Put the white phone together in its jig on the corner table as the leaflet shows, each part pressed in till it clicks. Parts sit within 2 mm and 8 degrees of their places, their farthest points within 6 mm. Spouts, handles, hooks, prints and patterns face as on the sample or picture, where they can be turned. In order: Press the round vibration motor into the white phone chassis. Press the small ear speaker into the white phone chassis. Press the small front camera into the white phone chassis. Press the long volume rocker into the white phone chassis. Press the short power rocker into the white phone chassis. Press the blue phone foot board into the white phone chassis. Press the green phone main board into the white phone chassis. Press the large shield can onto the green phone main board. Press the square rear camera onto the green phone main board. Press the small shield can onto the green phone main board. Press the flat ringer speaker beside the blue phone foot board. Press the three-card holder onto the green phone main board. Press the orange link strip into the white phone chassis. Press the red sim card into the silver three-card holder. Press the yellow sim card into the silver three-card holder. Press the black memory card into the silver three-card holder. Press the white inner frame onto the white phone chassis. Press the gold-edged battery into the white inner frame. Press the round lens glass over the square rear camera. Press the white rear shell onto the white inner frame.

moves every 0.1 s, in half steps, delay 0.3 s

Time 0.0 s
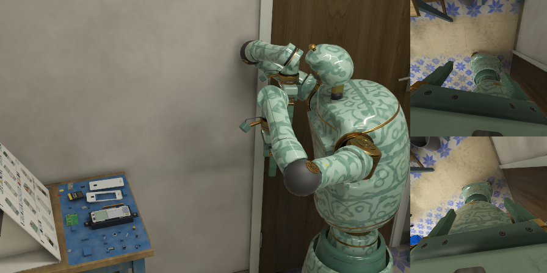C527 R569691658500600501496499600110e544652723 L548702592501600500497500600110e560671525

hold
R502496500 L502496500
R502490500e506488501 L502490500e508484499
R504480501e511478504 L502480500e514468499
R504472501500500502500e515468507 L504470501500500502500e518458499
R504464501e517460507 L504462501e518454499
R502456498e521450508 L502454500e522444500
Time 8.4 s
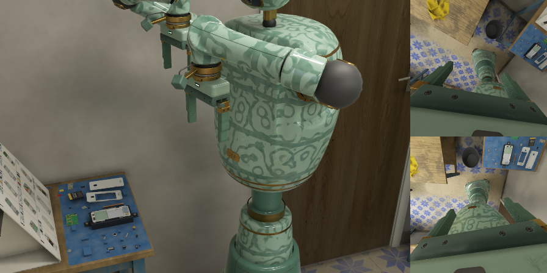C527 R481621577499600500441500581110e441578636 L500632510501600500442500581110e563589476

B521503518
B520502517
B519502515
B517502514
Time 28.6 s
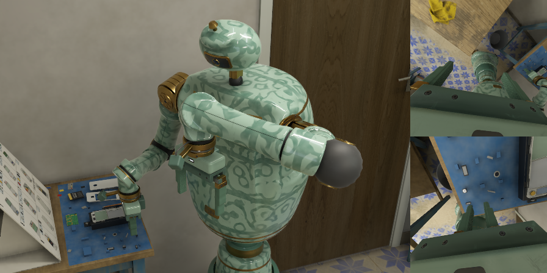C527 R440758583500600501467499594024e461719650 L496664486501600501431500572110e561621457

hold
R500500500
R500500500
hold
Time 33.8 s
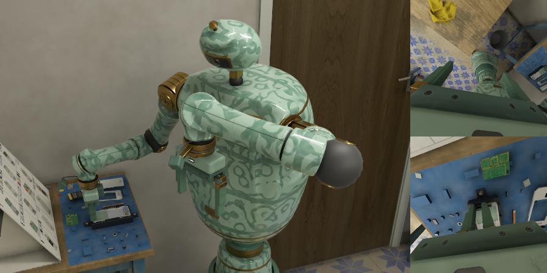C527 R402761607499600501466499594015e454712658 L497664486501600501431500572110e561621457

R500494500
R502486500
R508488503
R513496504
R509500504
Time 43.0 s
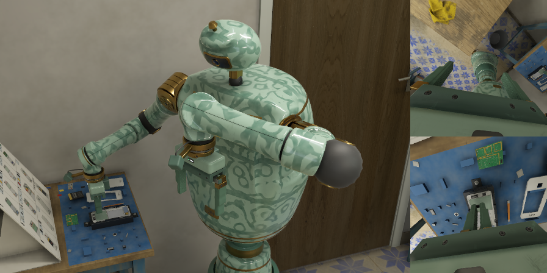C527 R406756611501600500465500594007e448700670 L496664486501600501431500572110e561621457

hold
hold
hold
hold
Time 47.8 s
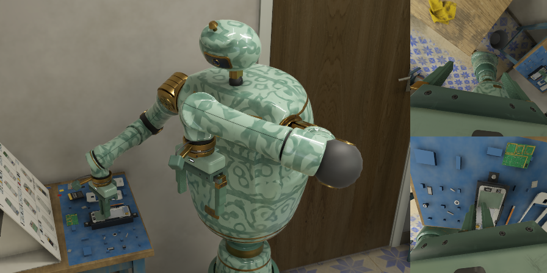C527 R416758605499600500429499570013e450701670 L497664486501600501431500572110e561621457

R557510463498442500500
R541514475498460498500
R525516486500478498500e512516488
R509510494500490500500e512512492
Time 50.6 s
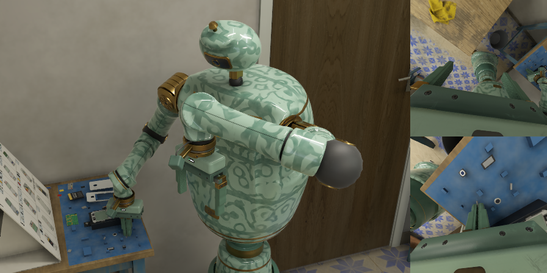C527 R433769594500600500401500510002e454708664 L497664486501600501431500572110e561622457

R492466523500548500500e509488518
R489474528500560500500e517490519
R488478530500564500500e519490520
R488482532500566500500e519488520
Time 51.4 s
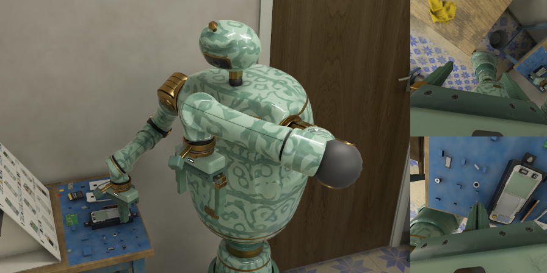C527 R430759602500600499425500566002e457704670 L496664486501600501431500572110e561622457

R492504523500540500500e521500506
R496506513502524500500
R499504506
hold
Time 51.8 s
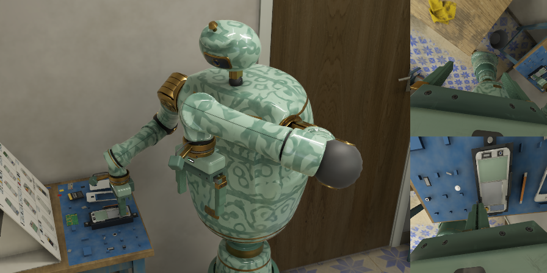C527 R428758609500600500459500591002e462702673 L496664486501600501431500572110e561622457

R500500500
hold
hold
hold
hold
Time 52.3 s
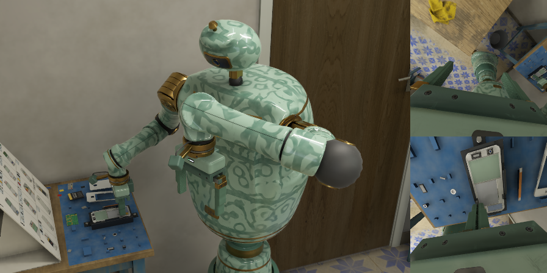C527 R427759610500600500466500594002e464703673 L496664486501600501431500572110e561622457

hold
R500506500
R500512500
R500514500
R500512500
hold
R500502500498500500510
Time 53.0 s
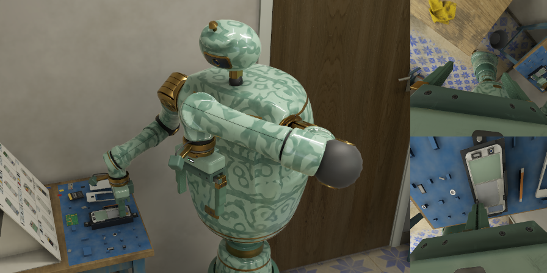C527 R427760610500600500466500594002e464703673 L496664486501600501431500572110e561621457

R500500500498500500507
hold
hold
hold
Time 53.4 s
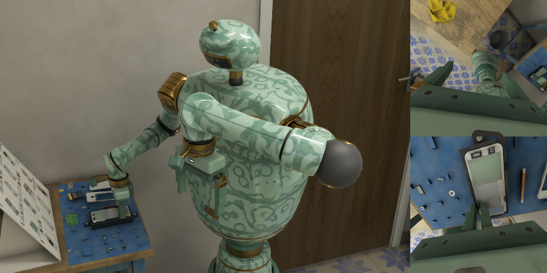C527 R427762610500600500466500594010e465704672 L496664486501600501431500572110e561621457

R500492500
R500484498
R501486496
R501494494
R503500494
hold
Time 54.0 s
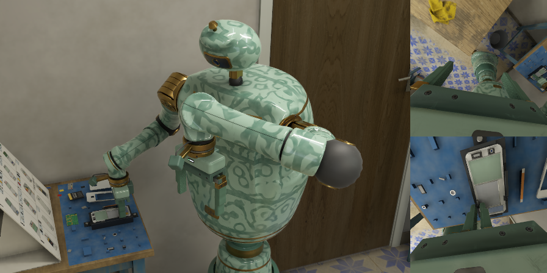C527 R427760610500600499466501594008e464703673 L496664486501600501431500572110e561622457

hold
R500498500500500500491
hold
hold
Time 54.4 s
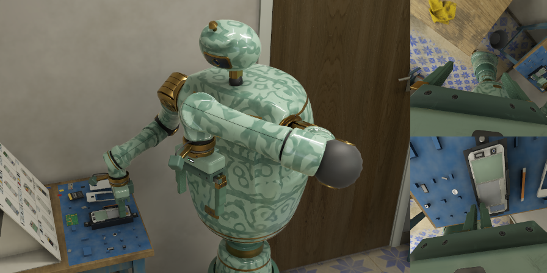C527 R428760609500600500466500594008e464703672 L496664486501600501431500572110e561622457

hold
R500502502
R500510502
R502518500
R502524500e516514491
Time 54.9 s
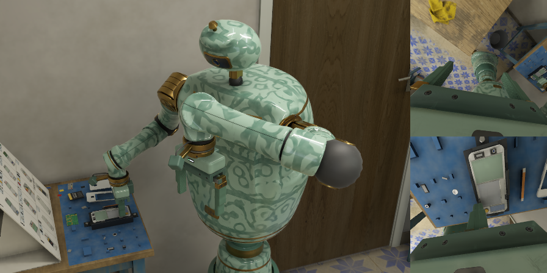C527 R427759609500600500466500594000e463703672 L496664486501600501431500572110e561621457

R502530500
R502532500
R502528500
R502514500
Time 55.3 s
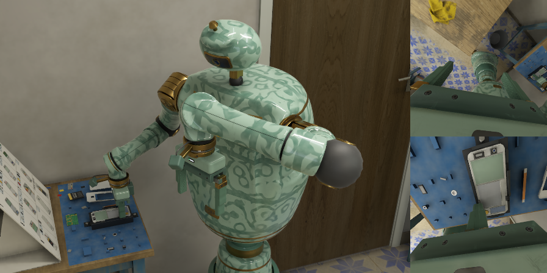C527 R427761609499600499466500594000e465704672 L497664486501600501431500572110e561621457

R502502500
R502500500
hold
R502502500500500500500
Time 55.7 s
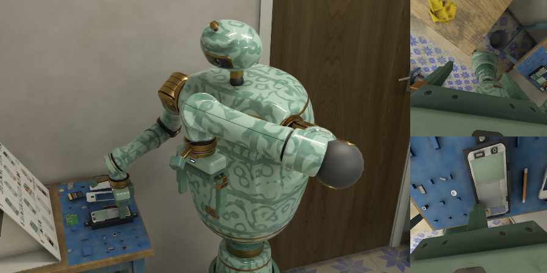C527 R427761609499600500465500594000e465705672 L497664486501600501431500572110e561622457

hold
R500500500
R497490495500496500500
R494478489500488500513
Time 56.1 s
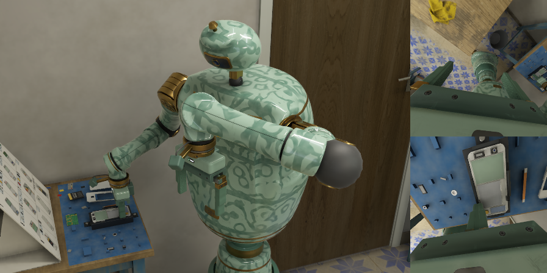C527 R427761609500600500466500594000e465704672 L497664486501600501431500572110e561622457

R485478473500466500500e458498486
R475488457498446498500e444506472
R472496452500434498500e441508465
R474498455500432500500e447508466
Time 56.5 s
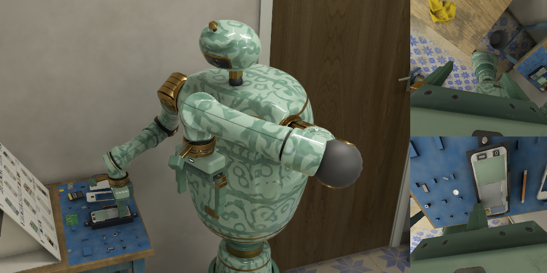C527 R427759608499600500462500592011e462704672 L496664486501600501431500572110e561622457

R476500455500432500500e456508464
R476502455498432500500e462510463
R476506455498434500500e469514460
R477510457498440500500e477516459
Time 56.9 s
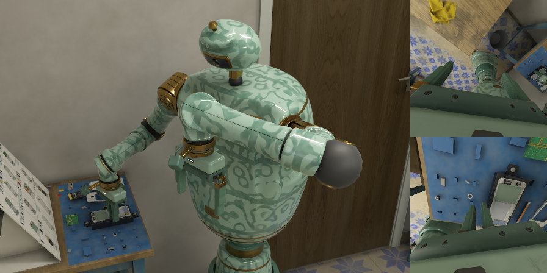C527 R421757599500600501426500568013e451705665 L496664486501600501431500572110e561621457

R483512469500454500500e487514469
R491514484500470500500
R497510493
hold
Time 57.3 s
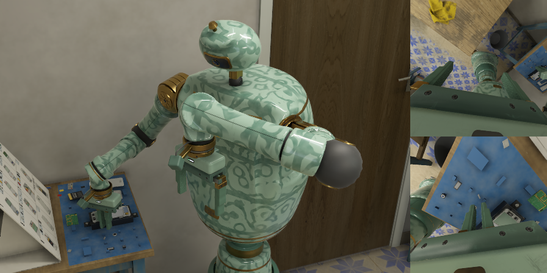C527 R416759590500600500404500527013e443708657 L496664486501600501431500572110e561622457

R500500500500500502500
hold
hold
hold
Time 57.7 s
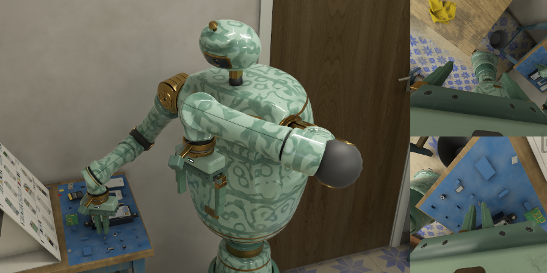C527 R415761588500600501401500513013e443709654 L496664486501600501431500572110e561621457

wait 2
R502516502500504500500
R502532502500506500500
R502534500
R500524500
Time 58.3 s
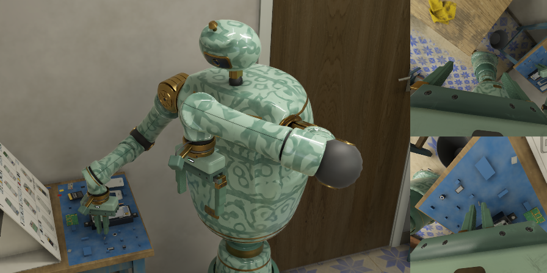C527 R415761588499600500401499513013e443709654 L496664486501600501431500572110e561621457

R500514500
R500508500
R500504500
hold
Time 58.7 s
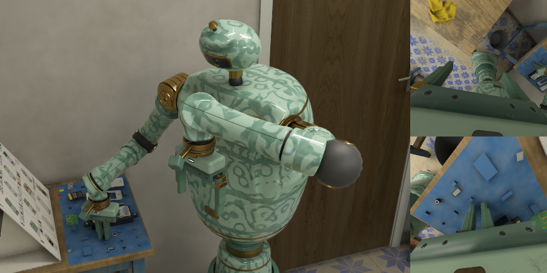C527 R415767588500600500401500516013e446711653 L496664486501600501431500572110e561622457

hold
hold
R500500500500502500487
hold
hold
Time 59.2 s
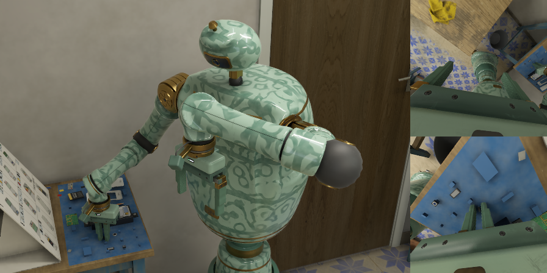C527 R415768588499600500401499516013e446712653 L496664486501600501431500572110e561621457

hold
R502486502
R503464509500504500500
R503450529500522500500e496478532
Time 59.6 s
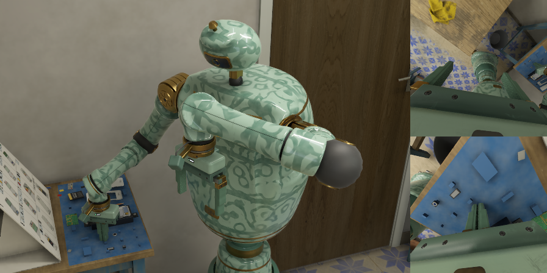C527 R415768588500600501401499517002e446712653 L496664486501600501431500572110e561621457

R508450556500548498500e509468552
R511462575500566498500e523462567
R512476581500572500500e537462567
R512488583500572500500e550468562
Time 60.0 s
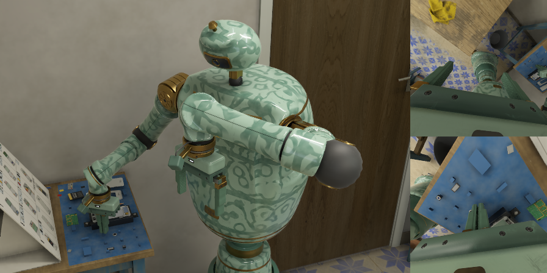C527 R415761592499600500404499527002e445709657 L496664486501600501431500572110e561622457

R512492583502572500500e560474553
R512496581502568500500e563478544
R511502575502560500500e565484534
R510508559502544500500e555494520
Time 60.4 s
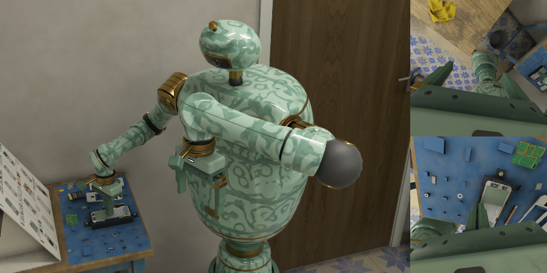C527 R418756608500600499430501571002e453701670 L496664486501600501431500572110e561622457

R506514538502528500500
R503514519500514500500
hold
R500500500500500500500
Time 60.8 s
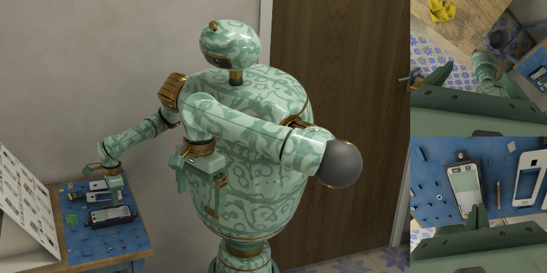C527 R420757621500600499462500592002e466698677 L497664486501600501431500572110e561622457

R500498500
hold
hold
hold
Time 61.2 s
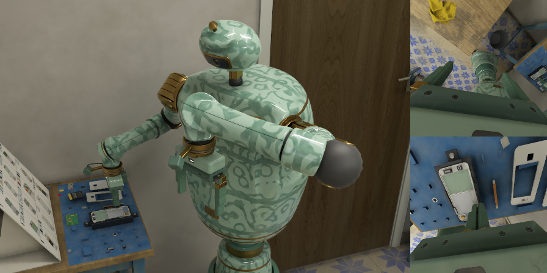C527 R420758623500600499465500594002e469699678 L496664486501600501431500572110e561622457

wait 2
R500506500
R500512500
R500512500
R500510500
hold
R500502500500500500510
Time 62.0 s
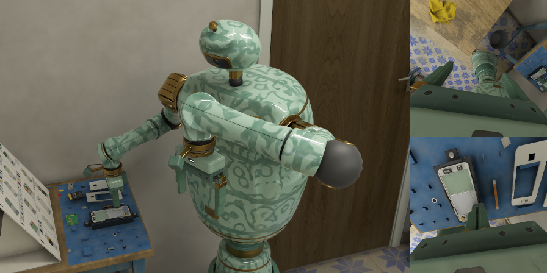C527 R420760623500600499465501594002e469699677 L496664486501600501431500572110e561622457

R500500500500500500507
hold
hold
hold
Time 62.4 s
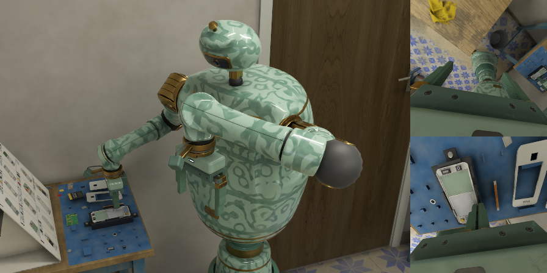C527 R420761623500600499465501594006e469700677 L497664486501600501431500572110e561622457

R500492500
R502486500
R512490500
R521496498
hold
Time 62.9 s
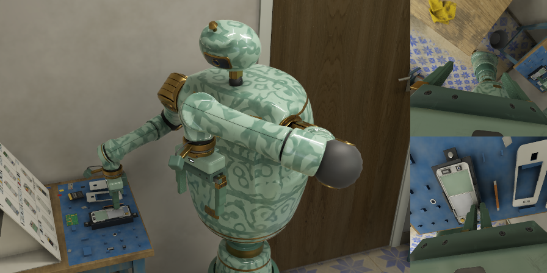C527 R420760623500600500465500594008e469700677 L496664486501600501431500572110e561622457

R506500499
hold
R502500502500500500491
hold
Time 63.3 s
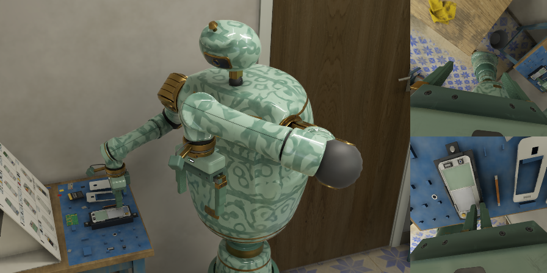C527 R423759622500600499465501594008e470699678 L497664486501600501431500572110e561622457

hold
hold
R500506500
R500516500
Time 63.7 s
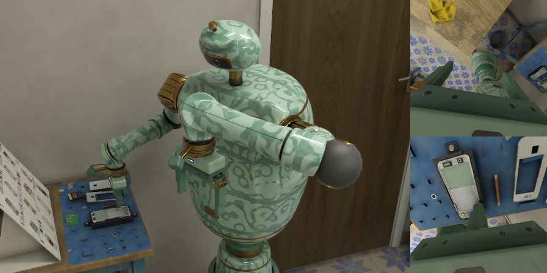C527 R423759622500600499465501594000e471699678 L496664486501600501431500572110e561622457

R500524500
R500528498e511516486
R502530500e513518486
R502530500
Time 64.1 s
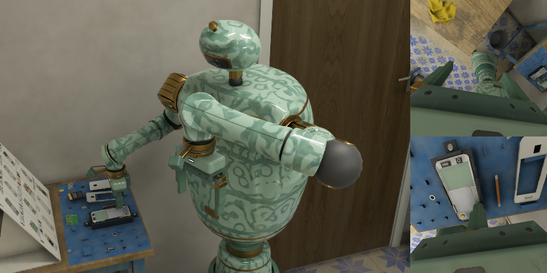C527 R423761622500600500465500594000e471699677 L497664486501600501431500572110e561622457

R500520500
R500506500
R500500500
hold
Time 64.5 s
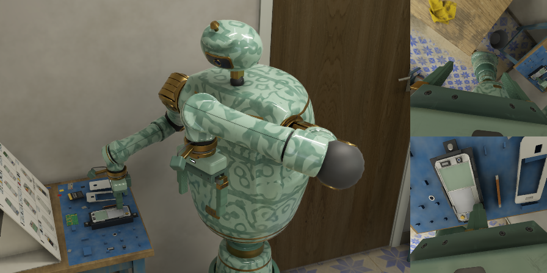C527 R423762622499600500465500594000e472701676 L497664486501600501431500572110e561622457

R500502500
hold
hold
hold
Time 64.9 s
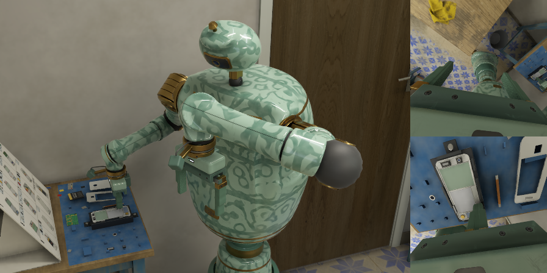C527 R423761622500600500465500594000e471700677 L497664486501600501431500572110e561622457

R493490503
R482478509502498502500
R453480524505492505500
R426490542509488508500e465490500
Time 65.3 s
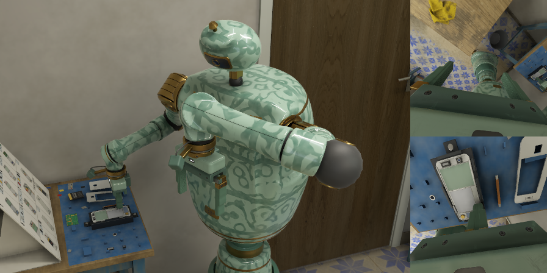C527 R423761622500600500465500594000e471700677 L497664486501600501431500572110e561622457

R410496549512486510500e464496496
R408498551514484513500
R408498551514482513500
R408498551514482513500
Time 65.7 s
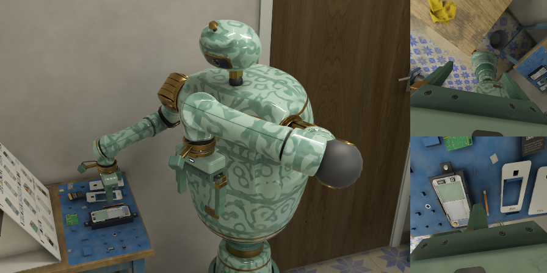C527 R411758628496600504460495591000e466698678 L496664486501600501431500572110e561622457

R408500551516482513500
R408500551518482513500
R406498550518480513500e462496485
R406498550518480513500
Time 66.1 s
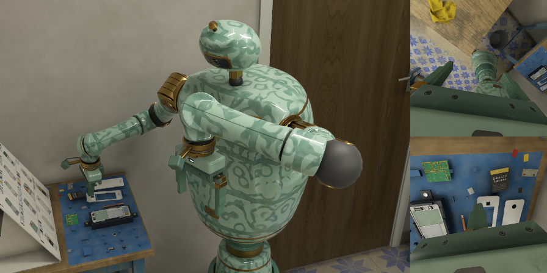C527 R392758639486598513450482585000e458696677 L496664486501600501431500572110e561622457

R408500551518482513500
R408500551518484511500
R408498551518484511500
R410500547519484509500
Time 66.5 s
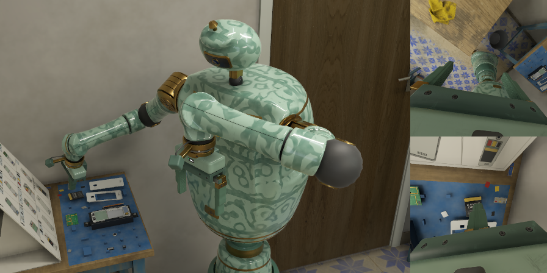C527 R372757650475594522441467574000e449695674 L496664486501600501431500572110e561621457

R424504541515488509500
R437508534511490506500
R459514523507494505500
R476516512506496503500
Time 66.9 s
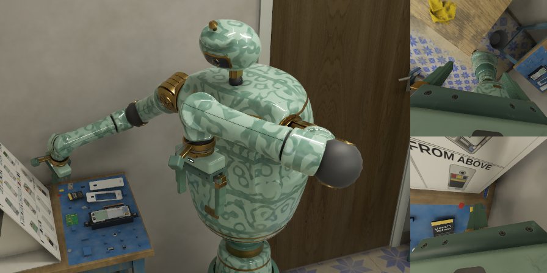C527 R353758660467589531437454562000e439692670 L496664486501600501431500572110e561621457

hold
hold
R502500500
hold
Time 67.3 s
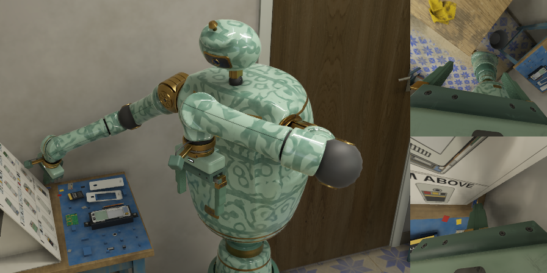C527 R345760665463586534436450558000e433692665 L496664486501600501431500572110e561621457

R500500500
hold
hold
hold
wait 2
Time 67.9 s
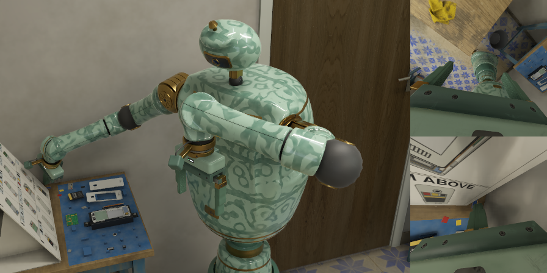C527 R345760665463586534436450558000e433693664 L496664486501600501431500572110e561621457

R497512506500498500500
R494526511500496500500
R492528513500496500500
R492520509
R495512505
R497508504
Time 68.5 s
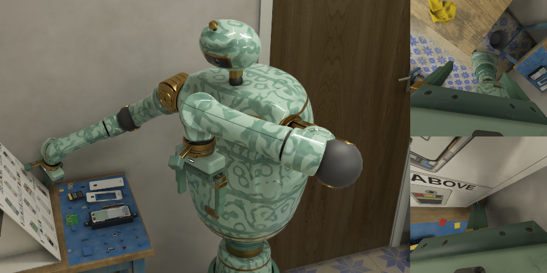C527 R344764666463586534435450557000e432693663 L496664486501600501431500572110e561621457

R500508502
R502510500
R506510501
R511510504
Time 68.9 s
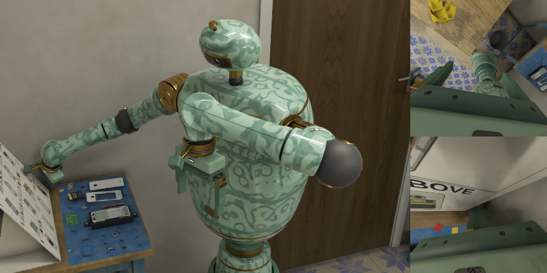C527 R343766667462586534435449556000e431695661 L497664486501600501431500572110e561621457

R521510506
R527508507
R532510506498500498500
R530510501
